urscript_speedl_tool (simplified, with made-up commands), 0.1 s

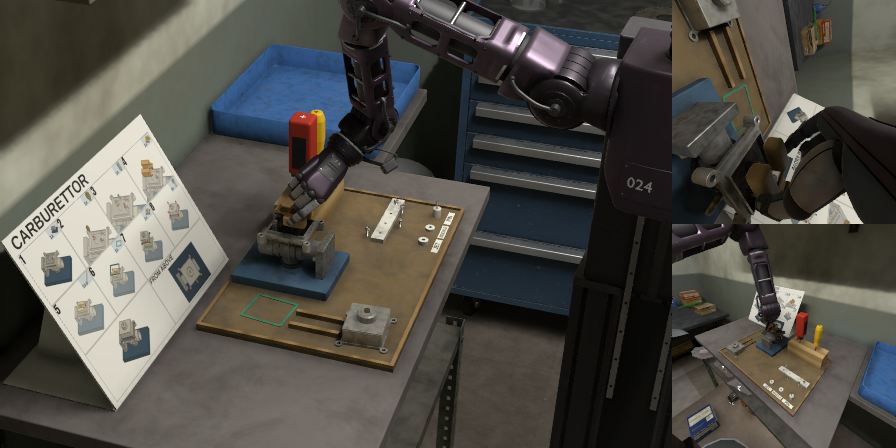R -51 966 1600, -58 79 20, -32 1 -95, 30, tips 12 10 104, 13 68 105, 5 38 54, -8 35 48, -18 35 43. Base. Camera 2002, 1 53 85, 100 -1 0

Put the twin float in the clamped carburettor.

speedl(in_tool([0.003, 0.003, 0.007, 0.00, 0.00, 0.00]), a=5)
rq_move(206)
set_thumb([0.000, 0.000, 0.000])
set_index([0.000, 0.000, 0.000])
set_middle([0.000, 0.000, 0.000])
set_ring([0.000, 0.000, 0.000])
set_little([0.000, 0.000, 0.000])
set_base([0.000, 0.000, 0.00])
